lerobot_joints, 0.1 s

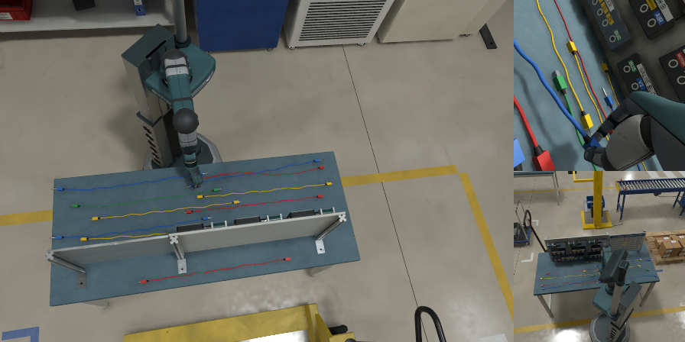R joints 41 71 125 -55 -22, 355 -255 939, -9 -22 -97, 92 -40 0, 1, tips 14 35 124, 16 58 125, 7 44 65. Torso joints 936. Base. Camera 840 -721 2802, -14 36 -92, 80 59 11
{"j1.pos": 41.0, "j2.pos": 70.9, "j3.pos": 125.1, "j4.pos": -55.2, "j5.pos": -22.3, "grip.pos": 1, "thumb_x.pos": 14.3, "thumb_y.pos": 35.4, "thumb_z.pos": 123.8, "index_x.pos": 15.9, "index_y.pos": 58.0, "index_z.pos": 124.7, "middle_x.pos": 6.7, "middle_y.pos": 44.2, "middle_z.pos": 64.6, "t1.pos": 936.1, "forward.pos": 0.0, "left.pos": 0.0, "turn_left.pos": 0.0}

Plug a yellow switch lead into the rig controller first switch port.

{"j1.pos": 41.0, "j2.pos": 70.5, "j3.pos": 125.4, "j4.pos": -55.1, "j5.pos": -22.3, "grip.pos": 0, "thumb_x.pos": 18.8, "thumb_y.pos": 62.2, "thumb_z.pos": 112.7, "index_x.pos": 20.7, "index_y.pos": 34.0, "index_z.pos": 112.8, "middle_x.pos": 6.6, "middle_y.pos": 44.1, "middle_z.pos": 63.8, "t1.pos": 936.1, "forward.pos": 0.0, "left.pos": 0.0, "turn_left.pos": 0.0}
